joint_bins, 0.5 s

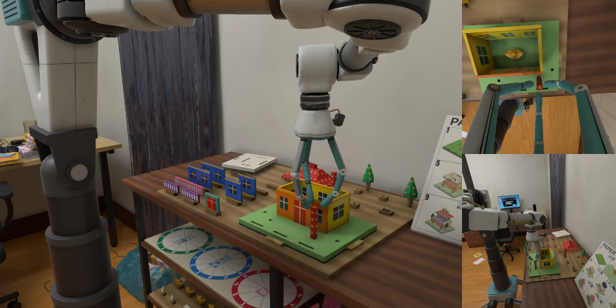R joints 84 70 -100 111 -99 77 -15, 411 -313 115, -1 -2 -100, -55 -84 2, 27, tips 0 -20 199, 17 10 200, -17 10 200. Torso joints 456. Base. Camera -210 -776 432, 62 74 -26, 76 -65 -4

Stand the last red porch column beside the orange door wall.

140 84 131 80 145 135 117 40 128 128 128 128 128 128 128 128 128 127 128 128 128
